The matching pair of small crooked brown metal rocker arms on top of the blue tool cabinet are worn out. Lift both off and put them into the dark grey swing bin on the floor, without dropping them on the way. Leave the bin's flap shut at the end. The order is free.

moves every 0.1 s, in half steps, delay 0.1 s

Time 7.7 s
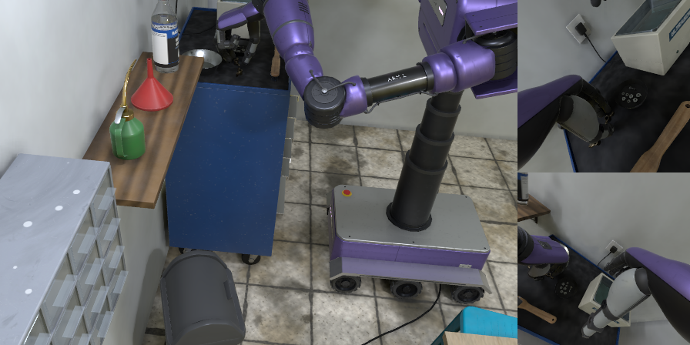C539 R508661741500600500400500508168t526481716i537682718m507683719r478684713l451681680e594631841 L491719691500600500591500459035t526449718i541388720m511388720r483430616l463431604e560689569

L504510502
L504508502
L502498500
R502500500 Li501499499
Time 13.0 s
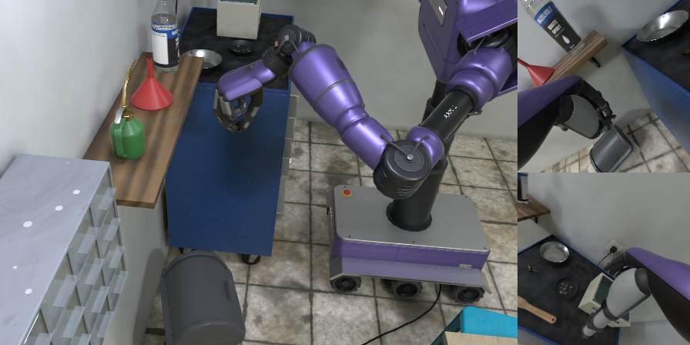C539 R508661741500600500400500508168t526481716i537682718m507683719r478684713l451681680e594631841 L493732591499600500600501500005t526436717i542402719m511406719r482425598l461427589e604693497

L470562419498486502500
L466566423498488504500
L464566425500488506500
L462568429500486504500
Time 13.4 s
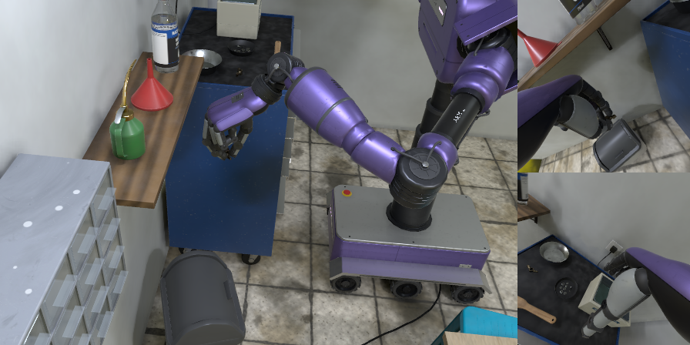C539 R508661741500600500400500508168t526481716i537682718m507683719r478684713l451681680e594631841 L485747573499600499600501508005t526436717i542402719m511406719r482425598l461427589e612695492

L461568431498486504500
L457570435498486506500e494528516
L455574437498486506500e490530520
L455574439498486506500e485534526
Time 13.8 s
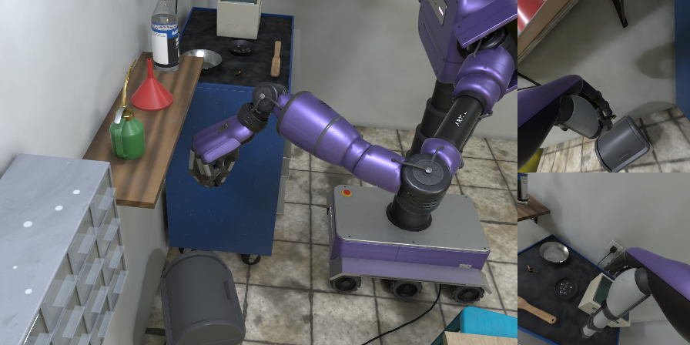C539 R508661741500600500400500508168t526481716i537682718m507683719r478684713l451681680e594631841 L475763558499600500598501518005t526436717i542402719m511406719r482425598l461427589e613699493

L453574443498486508500
L451574447498486508500
L451574449498484508500
L449576451496484508500
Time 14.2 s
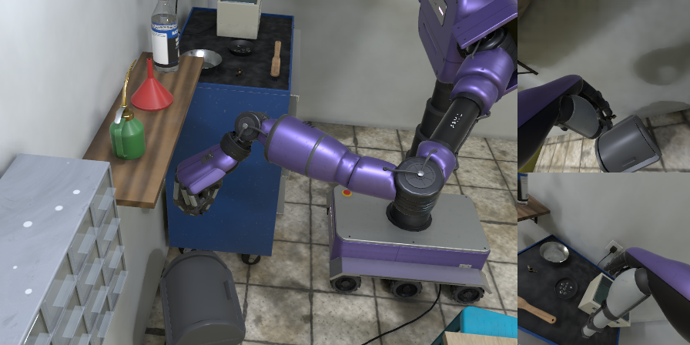C539 R508661741500600500400500508168t526481716i537682718m507683719r478684713l451681680e594631841 L464780545500600500596500528005t526436717i542402719m511406719r482425598l461427589e609705499

L447578453496486508500
L445578455496486510500e461538557
L447576453496486510500
L447574455496486510500
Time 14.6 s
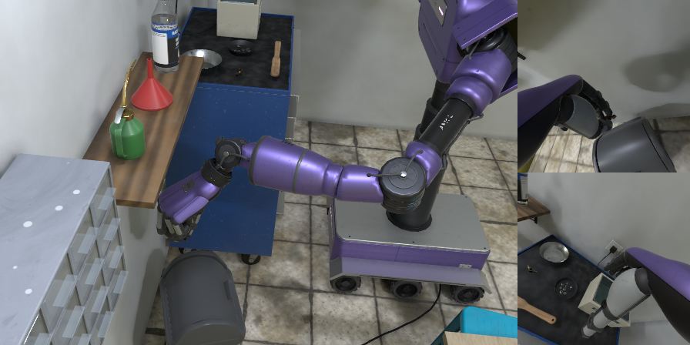C539 R508661741500600500400500508168t526481716i537682718m507683719r478684713l451681680e594631841 L452798533500600501593500537005t526436717i542402719m511406719r482425598l461427589e602711508

L447572455494486512500
L451576459494486512500
L457578465494486512500t502491498i498507498r500499499
L473572477
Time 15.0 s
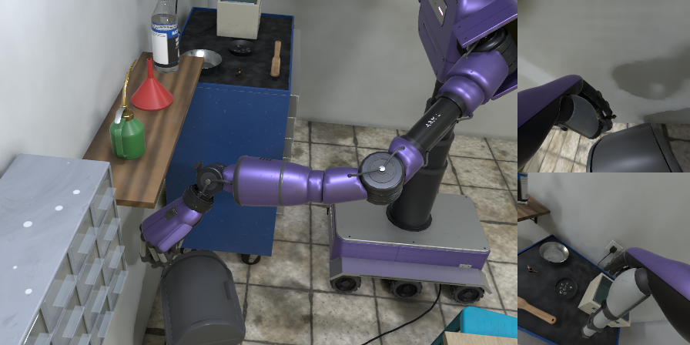C539 R508661741500600500400500508168t526481716i537682718m507683719r478684713l451681680e594631841 L440816523500600502589499545005t526436717i542402719m511406719r482425598l461427589e591716523

L490564490492494510500
L500538498
hold
hold
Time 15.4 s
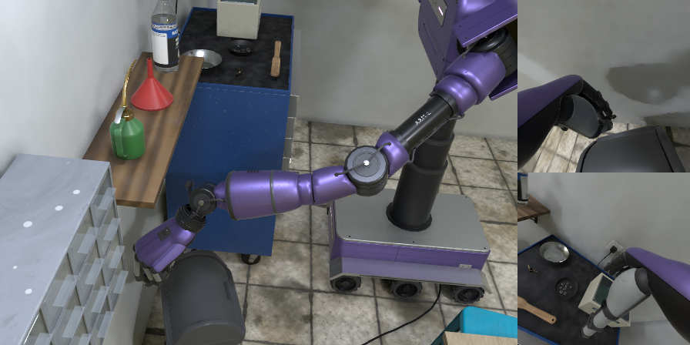C539 R508661741500600500400500508168t526481716i537682718m507683719r478684713l451681680e594631841 L437828520498600500588502548006t526436718i541403719m511406719r483425598l461427589e590720529

hold
L506518504
L510540504
L514552504
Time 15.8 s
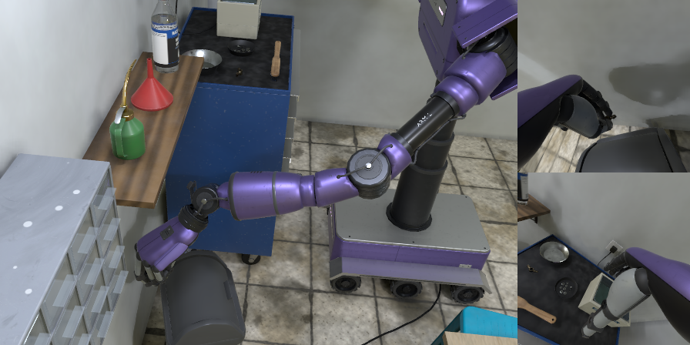C539 R508661741500600500400500508168t526481716i537682718m507683719r478684713l451681680e594631841 L437831520496600498588504548006t526436718i541403719m511406719r483425598l461427589e590721531

L514550504
L516548504
L518548506e473510561
L522548506e475510559
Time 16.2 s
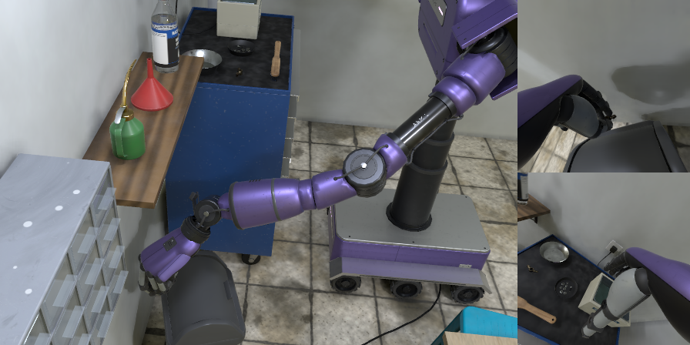C539 R508661741500600500400500508168t526481716i537682718m507683719r478684713l451681680e594631841 L440843521496600499588504548006t526436718i541403719m511406719r483425598l461427589e589725536

L524544505e479514556
L530540509t501490497m500504499e489516548
L538536509
L540530509
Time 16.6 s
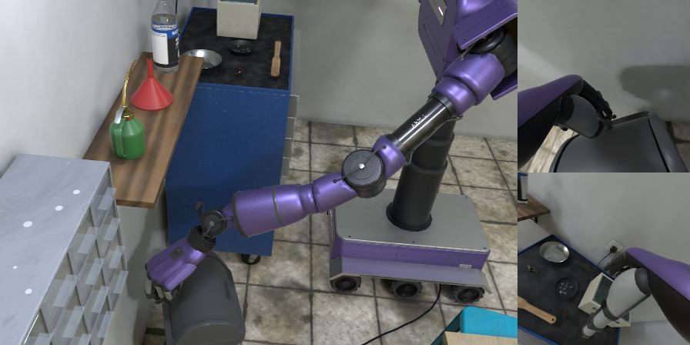C539 R508661741500600500400500508168t526481716i537682718m507683719r478684713l451681680e594631841 L445853522495600498588505548005t526436717i542403719m511406719r483425598l461427589e592729536

L536524507
L528516507
L522510506
L514504502
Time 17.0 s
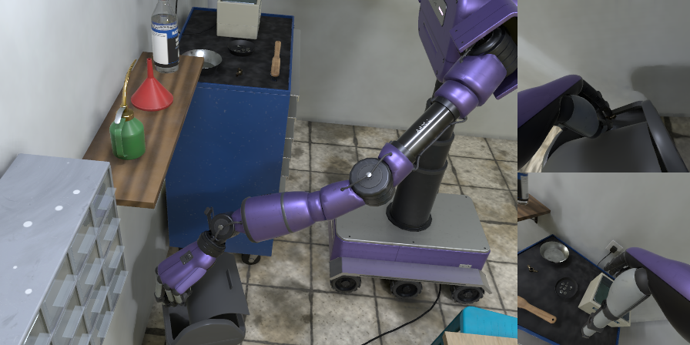C539 R508661741500600500400500508168t526481716i537682718m507683719r478684713l451681680e594631841 L451858524495600498587506548005t526436717i542402719m511406719r483425598l461427589e597732534

hold
hold
hold
Lt501495499i499503499m500502499
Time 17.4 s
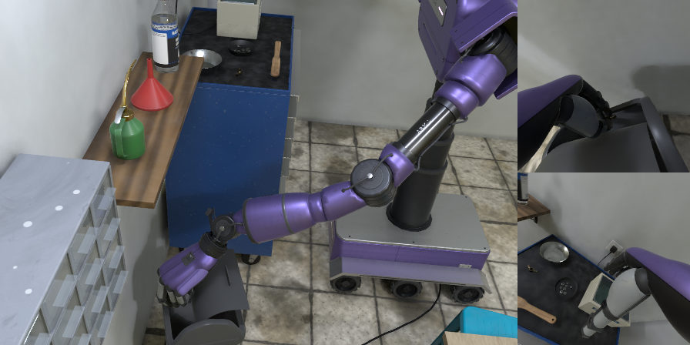C539 R508661741500600500400500508168t526481716i537682718m507683719r478684713l451681680e594631841 L451859524496600498587505548005t526436717i542402719m511406719r483425598l461427589e597732534

L504494502t501500500i500501500m500501500
L504490502t500502500i500499500m500498500
L502484502t500503500i500497500m500497500
L500468500500500502500t500504500i500496500m500496500
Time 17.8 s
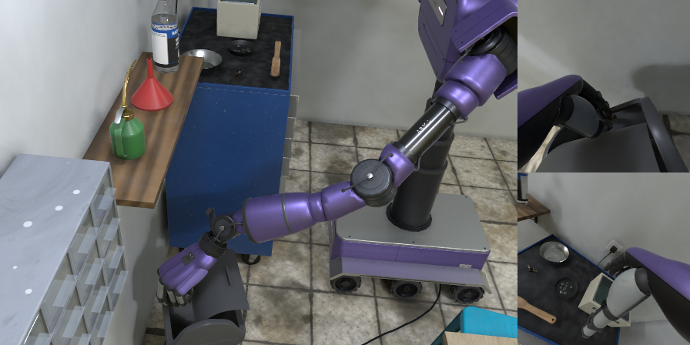C539 R508661741500600500400500508168t526481716i537682718m507683719r478684713l451681680e594631841 L451858524495600498587505548008t527437718i542401720m511404720r483425598l461427589e597732533

L494448498t500508500i500491500m500489500r500501503l500501503
L490424496t500511500i500488500m500484500r500506506l502505505
L488406496t500507500r500503510l501502507
L490396498m500494500r500501506l502503506e478460484
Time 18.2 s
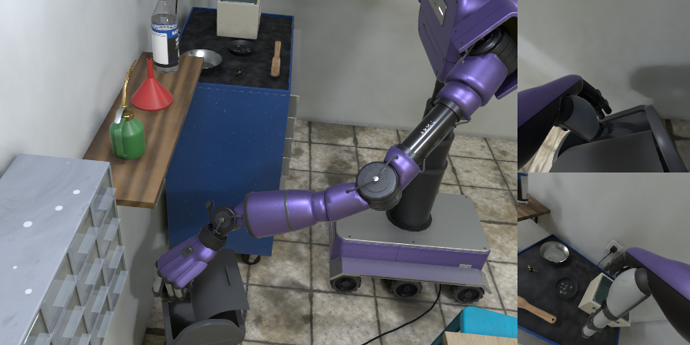C539 R508661741500600500400500508168t526481716i537682718m507683719r478684713l451681680e594631841 L449845523493600497587507549031t526447718i542390720m511390720r483429603l462430593e600728524

L494394498r500501504l501501509e478458482
L500392502r500500504e482462484
L510396510r500500504l500499505e488466484
L520400520504506494500r500500504l501500503e494468480
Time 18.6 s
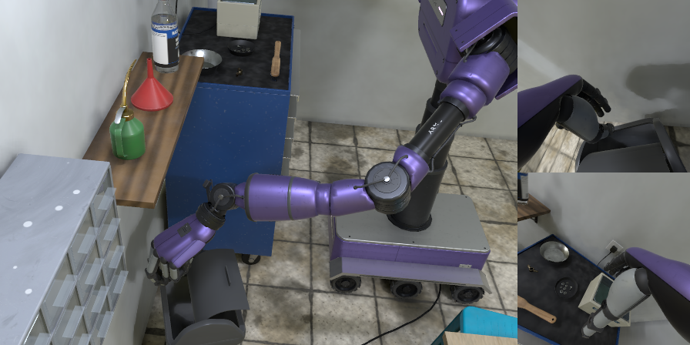C539 R508661741500600500400500508168t526481716i537682718m507683719r478684713l451681680e594631841 L448821524492600497587508549035t526449718i542387720m511387720r483429610l462432602e603720513

L531406529504510494500r500500504e498470478
L539412539502512494500e500472480
L545416545502512492500r500500502
L549420549504512490500
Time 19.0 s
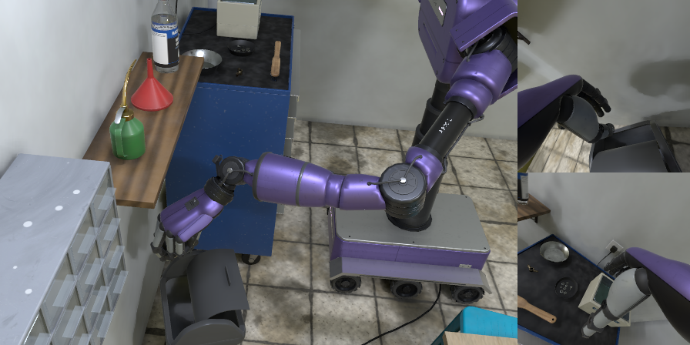C539 R508661741500600500400500508168t526481716i537682718m507683719r478684713l451681680e594631841 L455801531491600497590509543035t526449718i542387720m511387720r483429614l463432605e610713503

L549424551504512490500
L547426553504512490500
L545424553502514492500
L545422557502514492500e482476500
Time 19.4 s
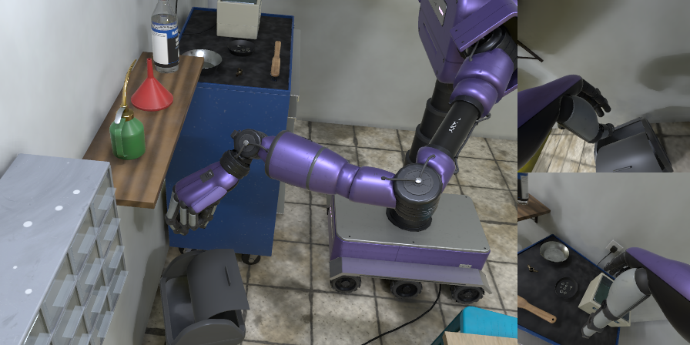C539 R508661741500600500400500508168t526481716i537682718m507683719r478684713l451681680e594631841 L466783543492600498593508536035t526449718i542387720m511387720r483429615l463432605e614707496

L545424557502512490500e476476505
L541424561504512490500e472482511
L541424563504512492500e472488513
L539426565502512492500e466490517
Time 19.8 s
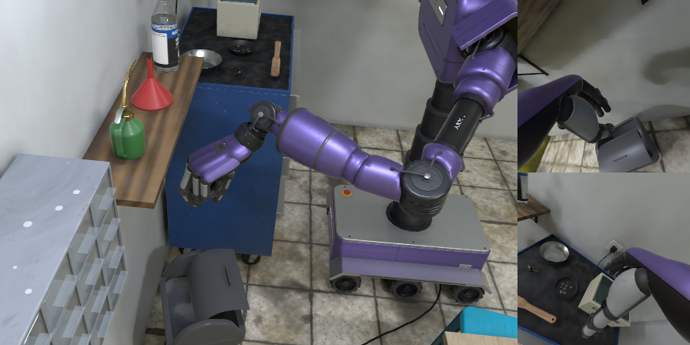C539 R508661741500600500400500508168t526481716i537682718m507683719r478684713l451681680e594631841 L475767556494600498596507527035t526449718i542387720m511387720r483429615l463432605e615701493

L539426567502512492500
L538428571502514494500
L536428573502514494500
L534432575500512494500
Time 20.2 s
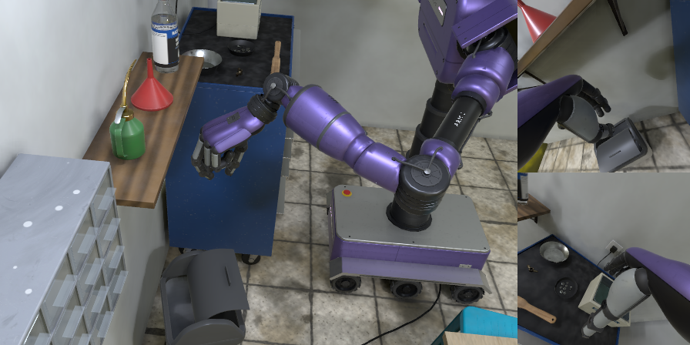C539 R508661741500600500400500508168t526481716i537682718m507683719r478684713l451681680e594631841 L484751572494600499598506519035t526449718i542387720m511387720r483429615l463432605e611698494

L532432579500512494500
L530436581500512494500e439494545
L528436583502514494500
L528438585502514494500
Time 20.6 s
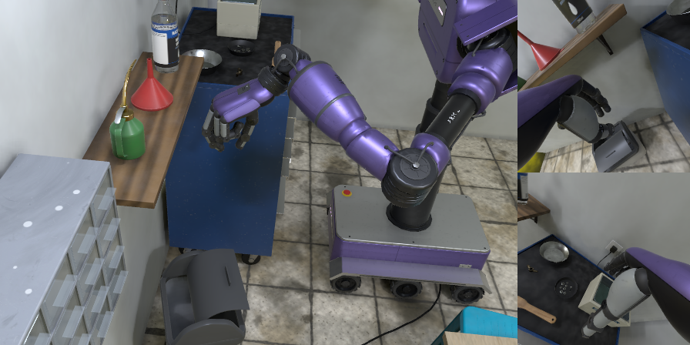C539 R508661741500600500400500508168t526481716i537682718m507683719r478684713l451681680e594631841 L491737589495600499599505511035t526449718i542387720m511387720r483429615l463432605e602696500

L526440589502512494500
L522442592500512496500
L520446594500512496500
L518448596500512496500e434490571
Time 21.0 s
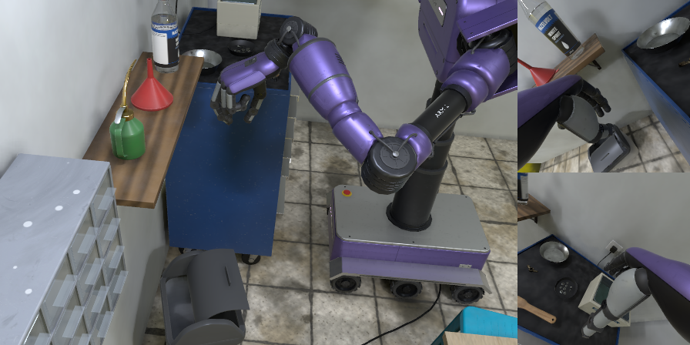C539 R508661741500600500400500508168t526481716i537682718m507683719r478684713l451681680e594631841 L496724608497600499600503502035t526449718i542387720m511387720r483429615l463432605e589695512

L514452598500514498500
L510454600502514498500
L510460602502512498500
L506462602502512500500
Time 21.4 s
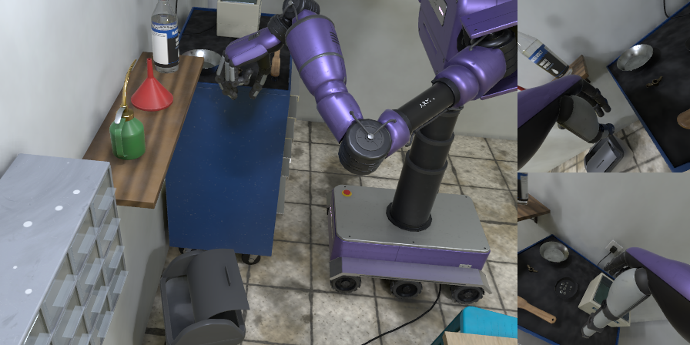C539 R508661741500600500400500508168t526481716i537682718m507683719r478684713l451681680e594631841 L498714630499600499600501493035t526449718i542387720m511387720r483429615l463432605e576691528

L504466602502512500500e450486585
L502468602502512500500e456484581
L500474602502512502500
L496484600502512502500
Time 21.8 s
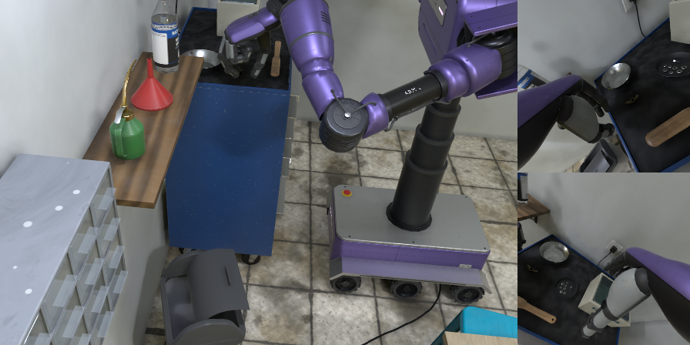C539 R508661741500600500400500508168t526481716i537682718m507683719r478684713l451681680e594631841 L498707652501600499599499485035t526449718i542387720m511387720r483429615l463432605e565687547

L496498592504510502500
L497520560
L501538526
L502530504
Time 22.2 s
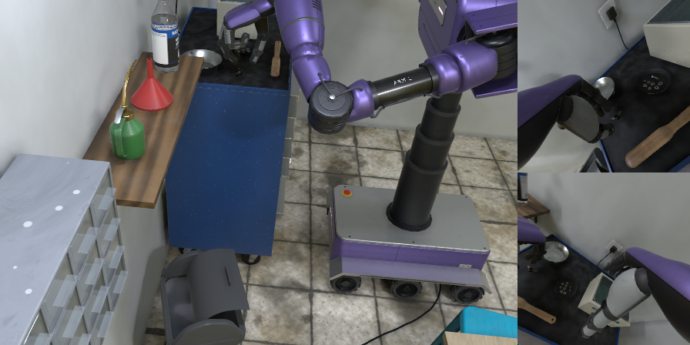C539 R508661742500600500400500508168t526481716i537682718m507683719r478684713l451681680e594631841 L497709669501600498598498479035t526449718i542387720m511387720r483429615l463432605e562688558

hold
L502498498
hold
hold
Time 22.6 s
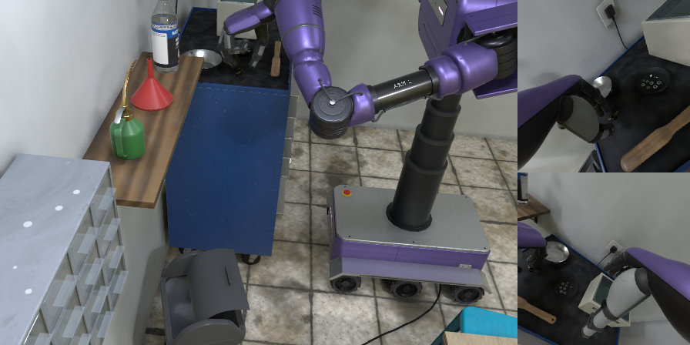C539 R509661741500600500400500508168t526481716i537682718m507683719r478684713l451681680e594631841 L497712669500600500598500479035t526449718i542387720m511387720r483429615l463432605e563690556

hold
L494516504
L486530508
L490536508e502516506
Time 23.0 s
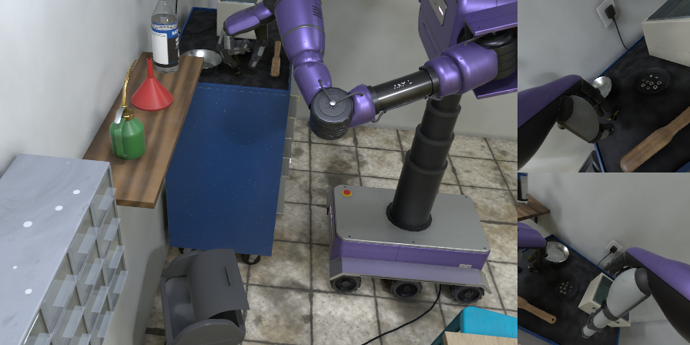C539 R509661741500600500400500508168t526481716i537682718m507683719r478684713l451681680e594631841 L496714670500600500598500479035t526449718i542387720m511387720r483429615l463432605e563692557

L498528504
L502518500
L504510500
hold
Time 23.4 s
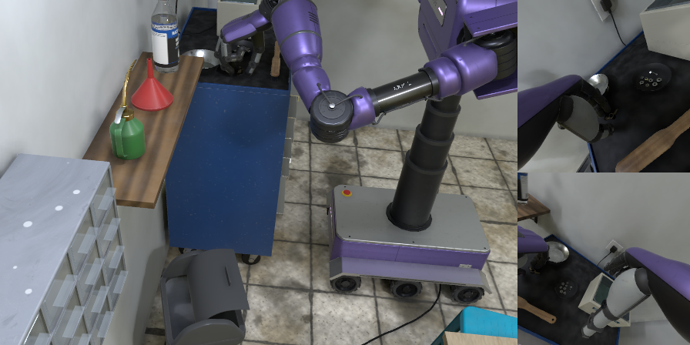C539 R509661741500600500400500508168t526481716i537682718m507683719r478684713l451681680e594631841 L494720671500600500598500479035t526449718i542387720m511387719r483429615l463432605e564693556

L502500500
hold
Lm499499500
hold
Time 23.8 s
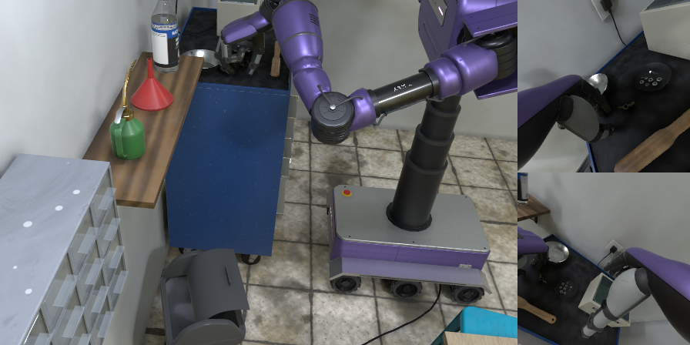C539 R508661741500600500400500508168t526481716i537682718m507683719r478684713l451681680e594631841 L494721671500600500598500479035t527449718i542387720m511388719r483429615l463432605e564694556

L502496500
L502478500t500501500
L504462504500502500500
L510462522500508500500
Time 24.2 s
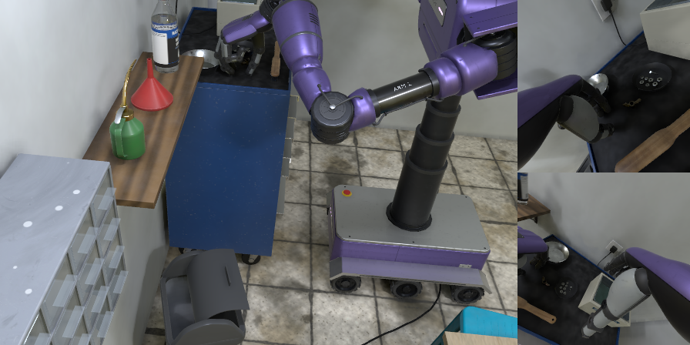C539 R508661741500600500400500508168t526481716i537682718m507683719r478684713l451681680e594631841 L494718671500600500598500479036t526449718i542387720m510387719r483429615l463432605e563692557

L519478544498516500500m501500500
L525492561498520500500t500499500
L525494565500520502500
L523488556502518502500
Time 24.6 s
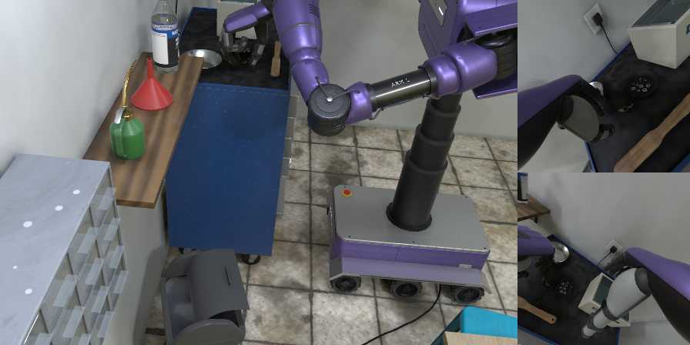C539 R508661741500600500400500508168t526481716i537682718m507683719r478684713l451681680e594631841 L498714681500600499594499467036t526449718i542387720m511387719r483429615l463432605e561690564

L519484540502514502500e494496522
L510488520502508500500
hold
hold
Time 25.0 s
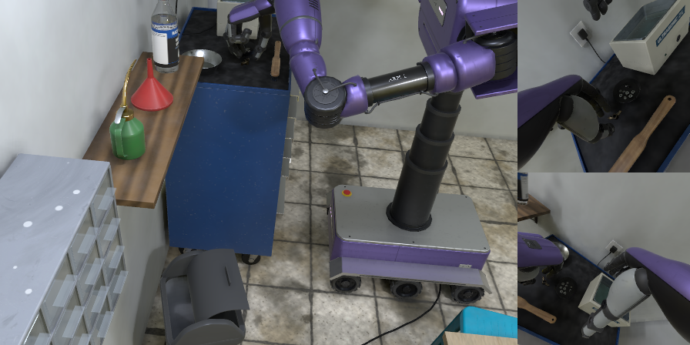C539 R509661741500600500400500508168t526481716i537682718m507683719r478684713l451681680e594631841 L501712689500600498591499459035t526449718i542387720m511387719r483429615l463432605e559688567

L502500498
L502500502
L498514512
L494530520
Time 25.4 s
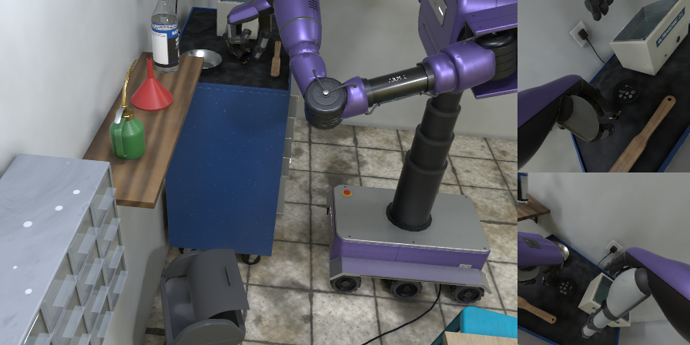C539 R509661741500600500400500508168t526481716i537682718m507683719r478684713l451681680e594631841 L500712689500600500591500459035t526449718i542387720m511387719r483429615l463432605e560689568

L496536518
L500528508
L504516502
L504510500
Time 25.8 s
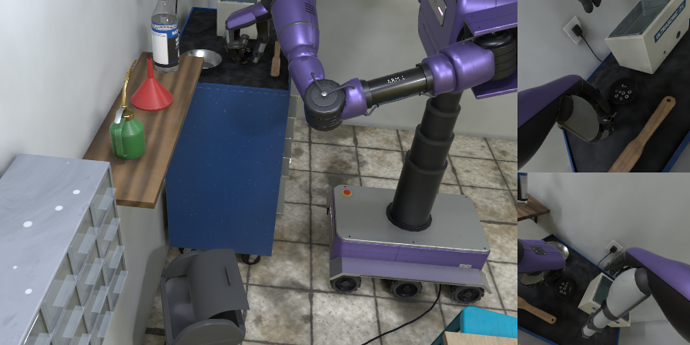C539 R508661741500600500400500508168t526481716i537682718m507683719r478684713l451681680e594631841 L499720692501600499591499459035t526448718i542387720m511387719r483429615l463432605e560693569

hold
hold
hold
hold
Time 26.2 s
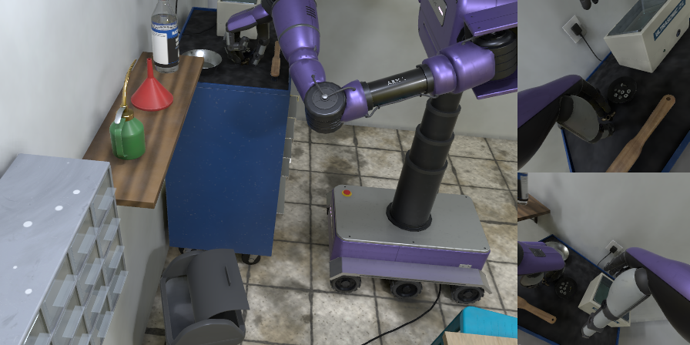C539 R508661741500600500400500508168t526481716i537682718m507683719r478684713l451681680e594631841 L499721692500600500591500459035t526449718i542387720m511387719r483429615l463432605e561693569

Lt500496500i500505500m500504500
Lt500495500i500506500m500505500
Li500507500m500505500
Lt500496500i500507500m500505500
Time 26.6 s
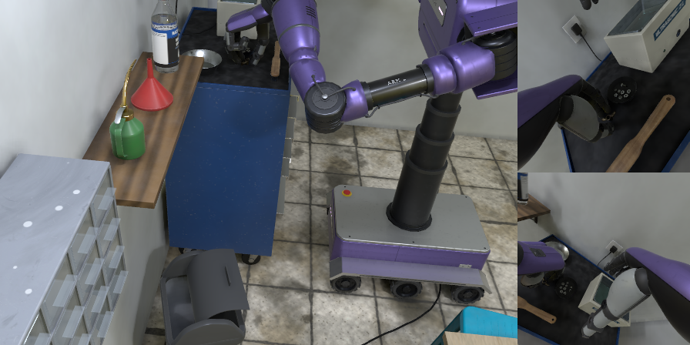C539 R508661741500600500400500508168t526481716i537682718m507683719r478684713l451681680e594631841 L499721692500600500591500459027t527445718i542392720m511391719r483429615l463432605e561693569

Lt500496500i500507500m500505500
Lt500496500i500507499m500505500
Lt500496500i500507499m500506500
Lt499495500i500506500m500505500
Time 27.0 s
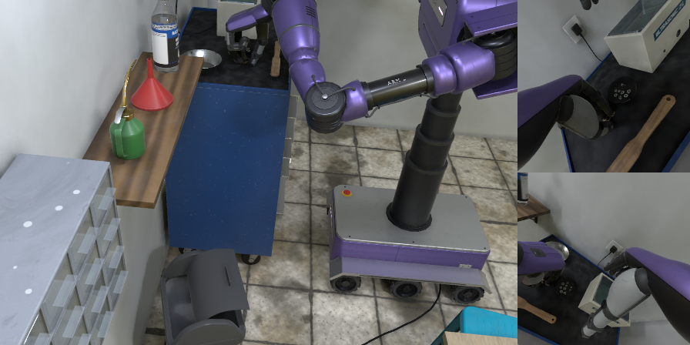C539 R508661741500600500400500508168t526481716i537682718m507683719r478684713l451681680e594631841 L500721692500600500591500459016t527441718i542400720m511397719r483429615l463432605e561693569

Lt499500500i499500500m500501500
Lt500496499i499501499m499501499r500500499l500500499
Lt501491497i499503498m499503498r500500495l500500496
Lt501488496i499506498m499505497l501499495
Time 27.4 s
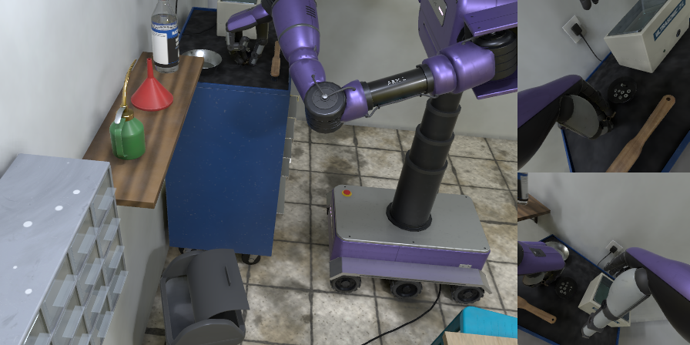C539 R508661741500600500400500508168t526481716i537682718m507683719r478684713l451681680e594631841 L500721692500600500591500459014t526440718i542401720m511399719r483430614l463432604e561693569

Lr500500495l502499495
Li499507498m500505498r499500495l501499496
Lr499499495l501499496
Lt500493498i499505498m500503499r500499495l500499496
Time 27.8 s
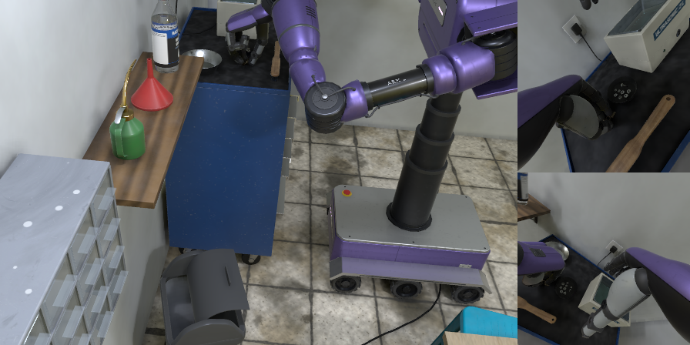C539 R508661741500600500400500508168t526481716i537682718m507683719r478684713l451681680e594631841 L499721692500600500591500459011t527438717i542402719m511400719r483430607l463431598e561693569

Lr500499495l500499496
Lr500499495l500499496
Lm500503499r499499496l500499496
L502496500
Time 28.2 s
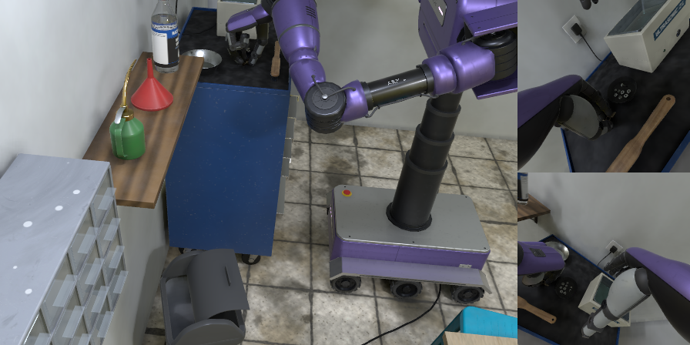C539 R508661741500600500400500508168t526481716i537682718m507683719r478684713l451681680e594631841 L499721692500600500591500459012t526439717i542402719m511400719r483429601l462429592e561693569

L502478500r499498498l500498498
L504454498
L506424490t501491498r500497499l500499499
L507412476m500504499r500497499e488452498
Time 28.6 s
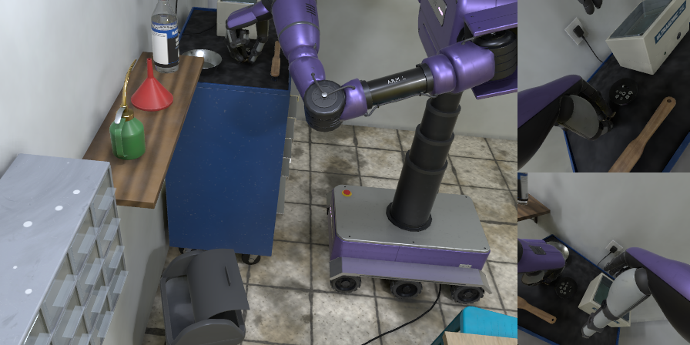C539 R508661741500600500400500508168t526481716i537682718m507683719r478684713l451681680e594631841 L500714691500600500591500459012t526439717i542402719m511400719r482427599l461427590e559689569

L509426446500494500500t501490497i499506498m500505498
L512458414500490500500t501489497
L512488396500488500500
L512508392500488498500i498507498
